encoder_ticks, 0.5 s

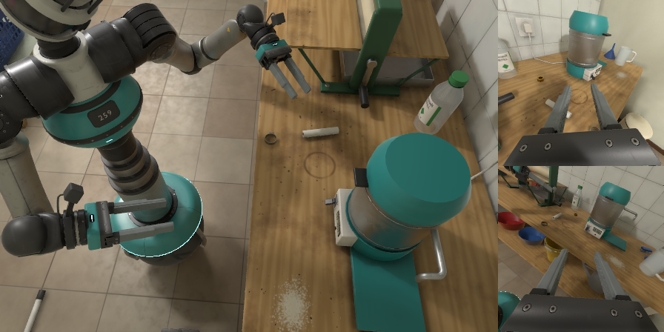R joints 15 16 5 136 -103 89 -38, 355 -32 159, 35 87 -34, 93 -28 23, 53. L joints -27 25 71 136 -95 71 -7, 299 401 164, 94 -12 -31, -4 -97 25, 39. Torso joints 159. Camera 669 -74 778, -40 34 -85, 65 76 -1
2216,2233,2101,3590,873,3064,1615,53,1745,2331,2850,3600,969,2853,1963,39,159

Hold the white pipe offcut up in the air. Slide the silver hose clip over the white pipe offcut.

2346,2148,1829,3547,715,3127,1703,53,1744,2467,2754,3625,722,2934,2306,39,159
